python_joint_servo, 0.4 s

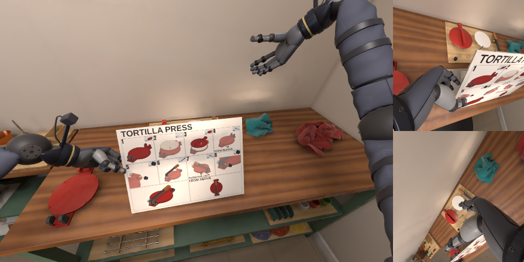R joints 95 31 -44 55 87 -94 105, 690 -197 438, 17 94 -29, 46 -33 -82, 96, tips 15 -12 123, 21 106 124, 4 106 125, -13 107 122, -28 104 102. L joints 43 86 -47 122 103 -50 67, 431 239 156, -18 -81 -56, -85 -15 50, 22, tips 15 -21 125, 15 -72 125, 6 -43 74, -10 -40 66, -22 -39 59. Torso joints 700. Base. Head 0 40. Camera 135 0 561, 76 0 -65, 0 -100 0
right.servo_j([1.654, 0.550, -0.765, 0.951, 1.510, -1.639, 1.840])
right.gripper.move(0.096)
right.move_thumb(0.015, -0.012, 0.123)
right.move_index(0.021, 0.106, 0.124)
right.move_middle(0.004, 0.106, 0.125)
right.move_ring(-0.013, 0.107, 0.122)
right.move_little(-0.028, 0.104, 0.102)
left.servo_j([0.743, 1.496, -0.823, 2.137, 1.800, -0.865, 1.178])
left.gripper.move(0.022)
left.move_thumb(0.015, -0.021, 0.125)
left.move_index(0.015, -0.072, 0.125)
left.move_middle(0.006, -0.043, 0.074)
left.move_ring(-0.010, -0.040, 0.066)
left.move_little(-0.022, -0.039, 0.059)
torso.move(0.700)
base.move(0.000, 0.000, 0.000)
head.move(0.000, 0.701)

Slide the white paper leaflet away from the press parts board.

left.servo_j([0.746, 1.487, -0.823, 2.138, 1.788, -0.868, 1.191])
left.gripper.move(0.015)
left.move_thumb(0.015, -0.028, 0.125)
left.move_index(0.014, -0.069, 0.125)
left.move_middle(0.006, -0.044, 0.075)
left.move_ring(-0.010, -0.041, 0.066)
left.move_little(-0.021, -0.039, 0.059)
base.move(0.000, 0.000, -0.001)
head.move(-0.002, 0.702)
